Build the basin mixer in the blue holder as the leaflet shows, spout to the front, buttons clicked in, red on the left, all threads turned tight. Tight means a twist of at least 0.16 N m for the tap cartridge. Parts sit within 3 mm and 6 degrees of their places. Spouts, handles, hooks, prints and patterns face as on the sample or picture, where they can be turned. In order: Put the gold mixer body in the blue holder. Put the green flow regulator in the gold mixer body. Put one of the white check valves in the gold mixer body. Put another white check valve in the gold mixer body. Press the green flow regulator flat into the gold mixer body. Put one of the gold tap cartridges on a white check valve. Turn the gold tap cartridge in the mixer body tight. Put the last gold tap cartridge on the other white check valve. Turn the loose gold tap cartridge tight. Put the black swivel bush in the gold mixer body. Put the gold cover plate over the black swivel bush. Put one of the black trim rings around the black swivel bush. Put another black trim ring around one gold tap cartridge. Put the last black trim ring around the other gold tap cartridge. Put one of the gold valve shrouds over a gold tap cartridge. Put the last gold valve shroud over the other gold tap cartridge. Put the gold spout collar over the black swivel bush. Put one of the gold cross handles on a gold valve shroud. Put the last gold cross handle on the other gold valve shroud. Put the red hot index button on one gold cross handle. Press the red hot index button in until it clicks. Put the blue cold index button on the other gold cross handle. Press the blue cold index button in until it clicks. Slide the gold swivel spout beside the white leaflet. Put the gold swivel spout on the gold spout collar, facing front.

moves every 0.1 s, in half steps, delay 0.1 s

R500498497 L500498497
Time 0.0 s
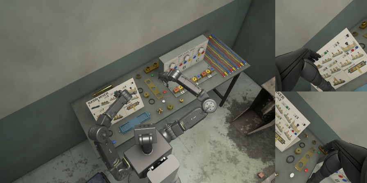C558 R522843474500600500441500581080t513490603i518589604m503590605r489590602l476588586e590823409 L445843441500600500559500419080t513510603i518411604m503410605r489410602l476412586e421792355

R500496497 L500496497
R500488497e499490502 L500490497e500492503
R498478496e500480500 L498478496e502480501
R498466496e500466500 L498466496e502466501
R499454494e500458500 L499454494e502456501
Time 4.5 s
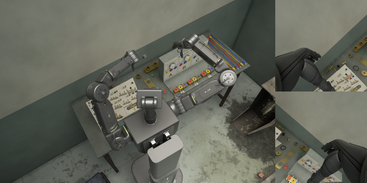C558 R549783495500600500453500588080t513490603i518589604m503590605r489590602l476588586e606762420 L468783473500600500547500412080t513510603i518411604m503410605r489410602l476412586e431732388

B543446447
B545444445
B545443444
B546443444
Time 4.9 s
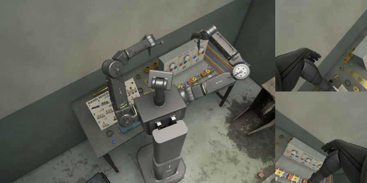C558 R581782512500600500467500595080t513490603i518589604m503590605r489590602l476588586e626762429 L499783503500600500532500405080t513510603i518411604m503410605r489410602l476412586e448732424

B545444445
B543446447
B540449450
B538453453
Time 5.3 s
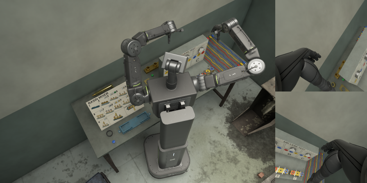C558 R617783525500600500483500598080t513490603i518589604m503590605r489590602l476588586e648762436 L534783529500600500517500401080t513510603i518411604m503410605r489410602l476412586e472732458

B535458458
B530464464
B525470470
B520477476
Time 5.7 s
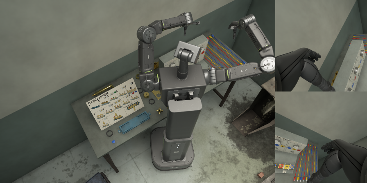C558 R645783530500600500494500600080t513490603i518589604m503590605r489590602l476588586e665762438 L563783544500600500506500400080t513510603i518411604m503410605r489410602l476412586e493731482

B514484483
B508491491
hold
hold
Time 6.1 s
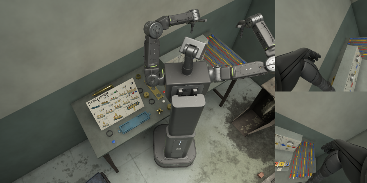C558 R655783531500600500498500600080t513490603i518589604m503590605r489590602l476588586e673762438 L573783549500600500501500400080t513510603i518411604m503410605r489410602l476412586e503731492

hold
hold
hold
hold
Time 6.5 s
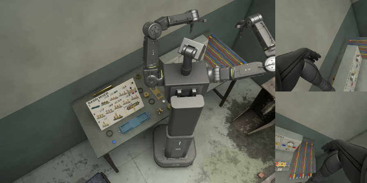C558 R653782531500600500498500600080t513490603i518589604m503590605r489590602l476588586e673762439 L572782548500600500501500400080t513510603i518411604m503410605r489410602l476412586e504732492

hold
hold
hold
hold
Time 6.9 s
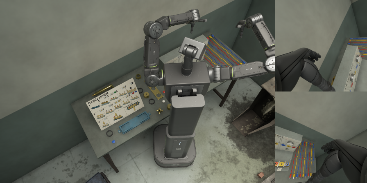C558 R654783531500600500498500600080t513490603i518589604m503590605r489590602l476588586e673762439 L573783549500600500501500400080t513510603i518411604m503410605r489410602l476412586e504732492

hold
hold
hold
Lr500501500
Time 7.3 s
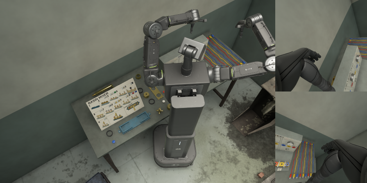C558 R654782531500600500498500600080t513490603i518589604m503590605r489590602l476588586e673762439 L573783549500600500501500400080t513510603i518411604m503410605r489410602l476412586e504732492

Li501500500r500515501l500505502
Li502500500m501500500r500540492l503528506
Lm502500500r502553468l506550491
Lr502539454l506549467
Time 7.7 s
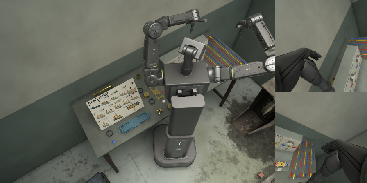C558 R654782531500600500498500600080t513490603i518589604m503590605r489590602l476588586e673762439 L573783549500600500501500400080t513510603i519411604m504410605r489438600l478429591e504732492

Ll502528460
Ll501506474
Ll501498490
Lt500498501i500505501m500502500r500500498l501499497
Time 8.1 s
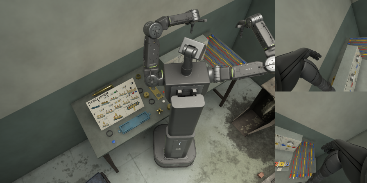C558 R654783531500600500498500600080t513490603i518589604m503590605r489590602l476588586e673762439 L573783549500600500501500400080t513511603i520411604m505410605r491466557l482468553e504732492

Lt500493501i500511501m500508500
Lt500489501i500514501m500512500
Lt500487501i500512500m500512500l500500499
Lt500488500i500509500m500512500
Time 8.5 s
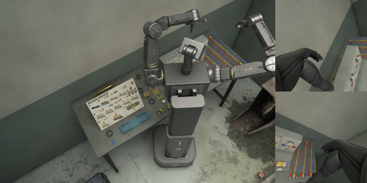C558 R654782531500600500498500600080t513490603i518589604m503590605r489590602l476588586e673762439 L573783549500600500501500400068t513502605i520424606m505420605r491466556l482467551e504732492

Lt500494500i500504500m500505500
Lt500495500i500503500m500505500
Lt500494500i500502500
Lt501478497i500510499m500510498r500500498l500500499
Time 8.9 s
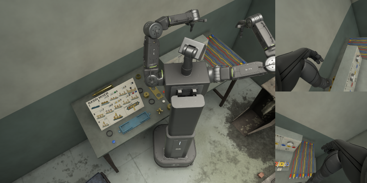C558 R654782531500600500498500600080t513490603i518589604m503590605r489590602l476588586e673762439 L573783549500600500501500400051t513493605i520430605m505428605r491466556l482467550e504732492

Lt500499500i500501500m500501500r501500500l501500500
Lm500500501
Lt499510501m500497501r500500501l500500501
hold
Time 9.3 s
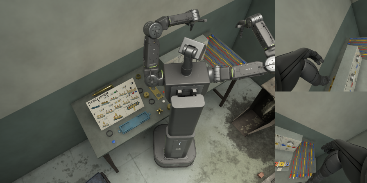C558 R654782531500600500498500600080t513490603i518589604m503590605r489590602l476588586e673762439 L573783549500600500501500400041t513486604i520433605m505432605r492466555l483467550e504732492

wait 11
L494498495
hold
hold
L497498495
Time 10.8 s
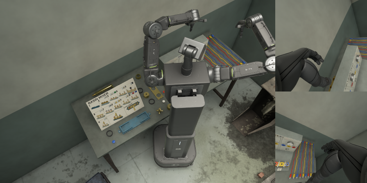C558 R654782531500600500498500600080t513490603i518589604m503590605r489590602l476588586e673762439 L573782548500600500501500400046t512491605i520432605m505431605r492466555l482467550e503732492

hold
hold
L486492502500502500500
L471492507500504500500
L444514519500514500500
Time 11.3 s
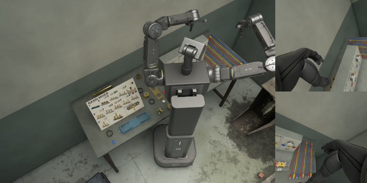C558 R654782531500600500498500600080t513490603i518589604m503590605r489590602l476588586e673762439 L572782548500600500501500400046t512491605i520432605m505431605r492466555l482467550e503731492

L421544529500526500500
L404570536500536500500e396532527
L398580538500542500500e389544529
L402584537500546500500e391554528
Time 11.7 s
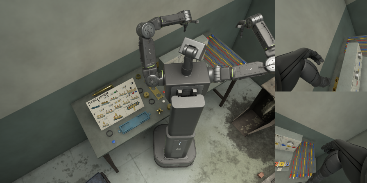C558 R654782531500600500498500600080t513490603i518589604m503590605r489590602l476588586e673762439 L561788553500600500489500401046t512491605i520432605m505431605r492466555l482467550e490734495

L406582535500548500500e393564527
L411580534500548500500e400572525
L411578534500546500500e406580522
L411580534500546500500e411586518
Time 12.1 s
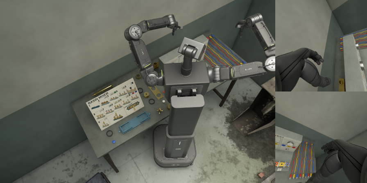C558 R654782531500600500498500600080t513490603i518589604m503590605r489590602l476588586e673762439 L545802560500600500462500408046t512491605i520432605m505431605r492466555l482467550e472744500

L407582536500546500500e418592513
L406582537501548498500e424598511
L403584538501548498500e433600507
L403584538501544498500e445594505
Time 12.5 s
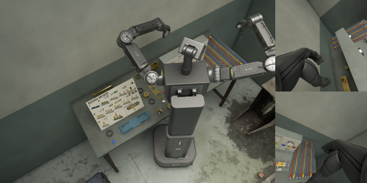C558 R654782531500600500498500600080t513490603i518589604m503590605r489590602l476588586e673762439 L530816566500600500438499422046t512491605i520432605m505431605r492466555l482467550e457760502

L407582536502538501500
L422568530502528501500
L440552521502518501500
L466530511502510501500
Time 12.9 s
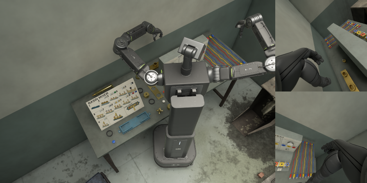C558 R654782531500600500498500600080t513490603i518589604m503590605r489590602l476588586e673762439 L516829572500600500422500437046t512491605i520432605m505431605r492466555l482467550e448775503

hold
hold
hold
hold
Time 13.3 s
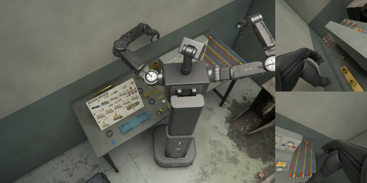C558 R654782531500600500498500600080t513490603i518589604m503590605r489590602l476588586e673762439 L510834575500600500418500442046t512491605i520432605m505431605r492466555l482467550e447779503

hold
hold
L498498499
hold
hold
L500498497
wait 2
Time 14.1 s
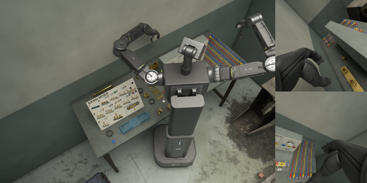C558 R654782531500600500498500600080t513490603i518589604m503590605r489590602l476588586e673762439 L510834575500600500418500442046t512491605i520432605m505431605r492466555l482467550e447779503

R498502496 L500502497
R498514496e500514503 L500514497e503516502
R498532496e500532503 L500532497e503534502
R497550498e500548503 L498550499e502550501
R498562499e502558501 L498562499e500558503
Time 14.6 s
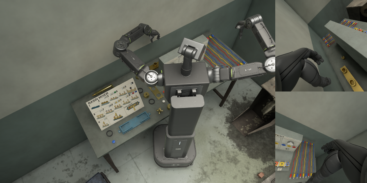C558 R654785531500600500498500600080t513490603i518589604m503590605r489590602l476588586e673764439 L510836575500600500418500442046t512491605i520432605m505431605r492466555l482467550e447781503

R498562499e502558501 L497562498e500560503
R500558497e502556501 L498558496e502558501
R498550496e499552502 L498552496e502554501
R499552494e500554503 L500552497e502556501
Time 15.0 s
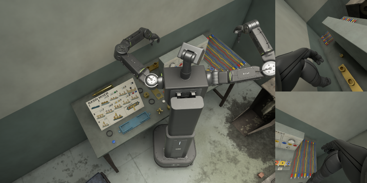C558 R654796531500600500498500600080t513490603i518589604m503590605r489590602l476588586e674774439 L510847575500600500418500442046t512491605i520432605m505431605r492466555l482467550e447791503

R498548496e500552503 L500550497e502554501
R498540496e498546503 L498540499e502548501
Re498528503
hold
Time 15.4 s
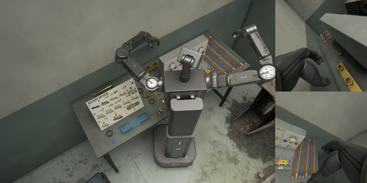C558 R654804531500600500498500600080t513490603i518589604m503590605r489590602l476588586e673783439 L510856575500600500418500442046t512491605i520432605m505431605r492466555l482467550e447800503

hold
hold
hold
hold
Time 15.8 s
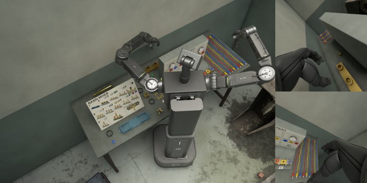C558 R654805531500600500498500600080t513490603i518589604m503590605r489590602l476588586e673785439 L510857575500600500418500442046t512491605i520432605m505431605r492466555l482467550e447801503

L500518497t500501500i500498500m500498500
L500538497
L498562496m500499500
L500574497t500501500
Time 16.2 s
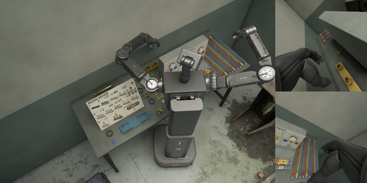C558 R654805531500600500498500600080t513490603i518589604m503590605r489590602l476588586e673785439 L510860575500600500418500442049t512491605i520430605m505429605r492466555l482467550e447802503

L501580496
L501580496e509534515
L499580494e507532511
L498580496e510534513
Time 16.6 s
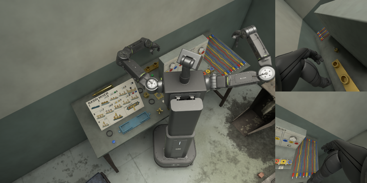C558 R654805531500600500498500600080t513490603i518589604m503590605r489590602l476588586e673785439 L511874575500600500418500442049t512492605i520430605m505429605r492466555l482467550e448808505

L500582497e513540516
L500582497e513538513
L500582497
L501580496
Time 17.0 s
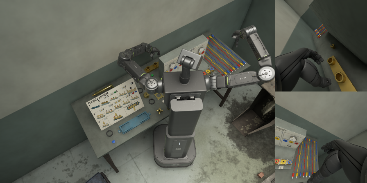C558 R654805531500600500498500600080t513490603i518589604m503590605r489590602l476588586e673785439 L511888574500600500418500442049t512492605i520430605m505429605r492466555l482467550e450814507

L501580496
L501578496
L498572496
L498562496
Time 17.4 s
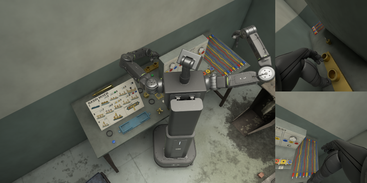C558 R654805531500600500498500600080t513490603i518589604m503590605r489590602l476588586e673785439 L511902574500600500418500442049t512492605i520430605m505429605r492466555l482467550e452822509

L500540497
Le509510505
L500504497
hold
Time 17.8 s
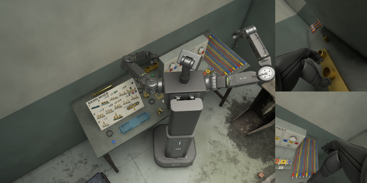C558 R654805531500600500498500600080t513490603i518589604m503590605r489590602l476588586e673785439 L511909574500600500418500442049t512492605i520430605m505429605r492466555l482467550e454828510

L498498496498500499500
L498498499
hold
hold
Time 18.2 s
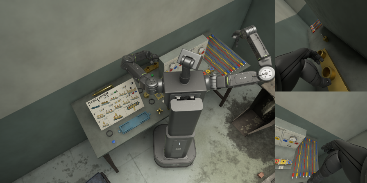C558 R654805531500600500498500600080t513490603i518589604m503590605r489590602l476588586e673785439 L511909574500600499418500442049t512492605i520430605m505429605r492466555l482467550e454827510

L498508499503500500500
L497518498
L497528498
L498532499
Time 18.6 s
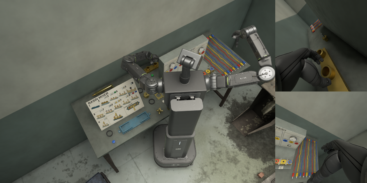C558 R654805531500600500498500600080t513490603i518589604m503590605r489590602l476588586e673785439 L511911574500600500418500442049t512492605i520430605m505429605r492466555l482467550e454828510

L498532499
L500530497
L500520497
hold
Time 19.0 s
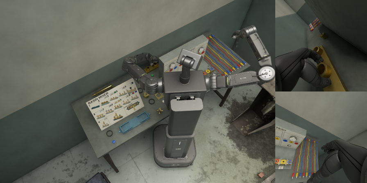C558 R654805531500600500498500600080t513490603i518589604m503590605r489590602l476588586e673785439 L511917574500600500418500442049t512492605i520430605m505429605r492466555l482467550e455833510

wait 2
Lt500498500i500502500m500503500
Lt500496500i500505500m500505500
Lt500496500m500505500
Lt500496500i500505500m500505500
